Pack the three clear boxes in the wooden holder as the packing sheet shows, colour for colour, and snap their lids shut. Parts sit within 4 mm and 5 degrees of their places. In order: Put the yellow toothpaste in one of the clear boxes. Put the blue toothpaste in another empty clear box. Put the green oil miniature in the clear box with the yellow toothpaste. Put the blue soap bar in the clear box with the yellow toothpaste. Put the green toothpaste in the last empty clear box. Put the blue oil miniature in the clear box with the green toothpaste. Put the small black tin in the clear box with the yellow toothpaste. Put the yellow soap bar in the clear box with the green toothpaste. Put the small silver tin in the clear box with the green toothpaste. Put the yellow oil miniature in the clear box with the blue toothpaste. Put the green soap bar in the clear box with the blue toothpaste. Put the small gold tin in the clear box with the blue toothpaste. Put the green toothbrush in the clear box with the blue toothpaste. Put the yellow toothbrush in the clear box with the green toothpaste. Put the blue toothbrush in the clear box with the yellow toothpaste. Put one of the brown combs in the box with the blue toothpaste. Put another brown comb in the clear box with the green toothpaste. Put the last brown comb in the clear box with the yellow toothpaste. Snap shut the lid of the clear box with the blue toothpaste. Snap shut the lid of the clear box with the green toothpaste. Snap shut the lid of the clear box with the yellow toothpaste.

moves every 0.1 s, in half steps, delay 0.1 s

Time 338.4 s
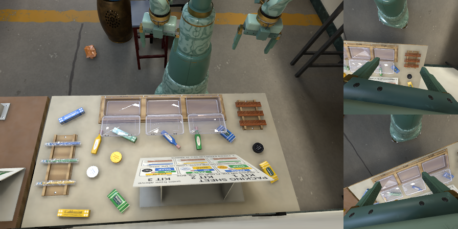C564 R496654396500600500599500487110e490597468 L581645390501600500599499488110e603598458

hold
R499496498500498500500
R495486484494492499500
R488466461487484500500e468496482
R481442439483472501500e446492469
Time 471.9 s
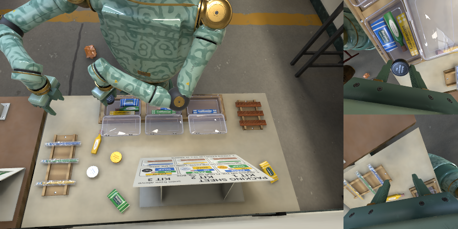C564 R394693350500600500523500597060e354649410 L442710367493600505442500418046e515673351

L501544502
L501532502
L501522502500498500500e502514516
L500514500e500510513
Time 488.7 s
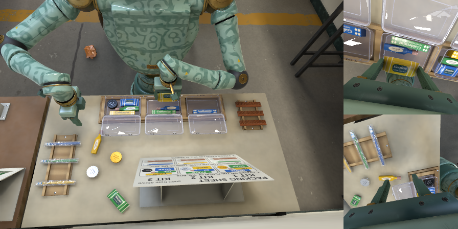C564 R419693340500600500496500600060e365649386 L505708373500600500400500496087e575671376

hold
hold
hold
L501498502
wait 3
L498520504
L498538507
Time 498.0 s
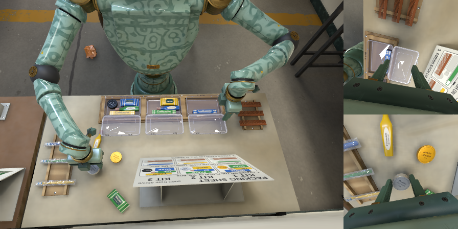C564 R435714297502600491599500517046e394657363 L564693349500600500505500400060e616643399

R538470536501428502500
R539472538500428500500
R539474541502428499500
R537478545501428502500
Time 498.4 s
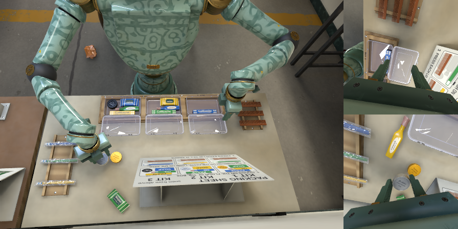C564 R443707305506600493576500564046e393657363 L564693349500600500505500400060e616643399

R535480546501428502500
R536484548500428500500e502508503
R535486549502428499500e505510504
R533490550500428500500
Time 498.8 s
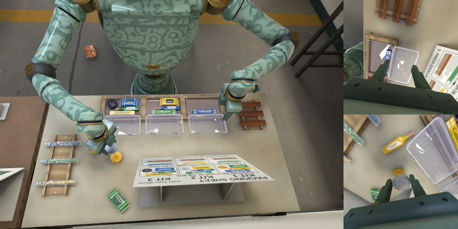C564 R451703314508600497532500595046e393658364 L564693349500600500505500400060e616643399

R533494550500430500500
R532496551501430502500
R530494552501430502500
R532494551500428500500
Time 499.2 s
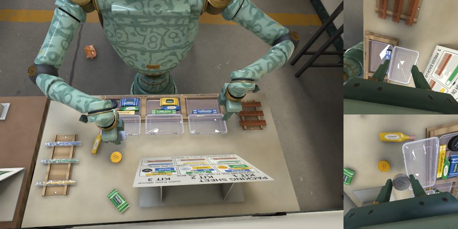C564 R458702325508600502480500598046e394659364 L564693349500600500505500400060e616643399

R532496551500428500500e517514499
R530496552500430500500e520516500
R530496552501430502500e520512497
R529498551501430502500
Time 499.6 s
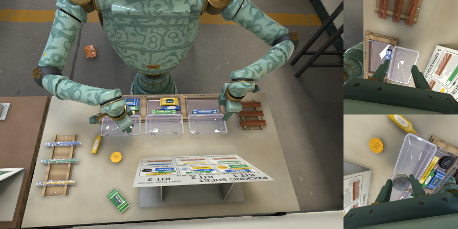C564 R465701336507600505433500574046e398662363 L564693349500600500505500400060e616643399

R531498550500430500500
R533500550500430500500
R533502550500428500500
R534502547500430500500e536516498
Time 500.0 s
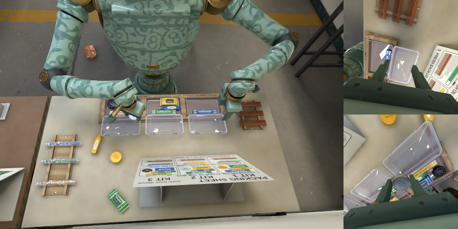C564 R472701347502600508404500530046e403663362 L564693349500600500505500400060e616643399

R535504546500430500500e541520501
R535506546500428500500e539510495
R537508545500428500500e538502491
R537510545500430500500e540498490
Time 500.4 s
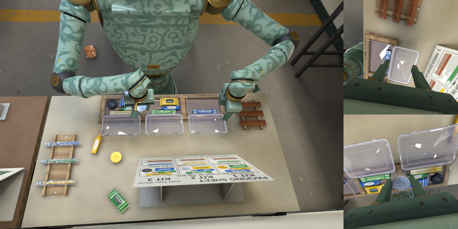C564 R478702355499600508401500483046e410666362 L564693349500600500505500400060e616643399

R537512542500430500500e542500493
R536512540500432500500e544502494
R531510534500444500500e536498495
R524506525500458500500
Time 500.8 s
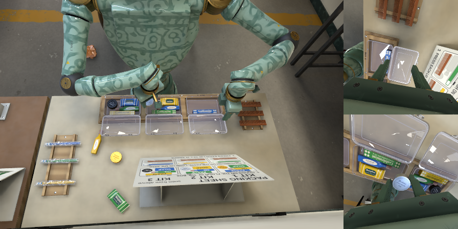C564 R487705365494600506427500432046e421665360 L564693349500600500505500400060e616643399

R514504515502474499500
R507504510502486499500
R504500505500494500500
hold
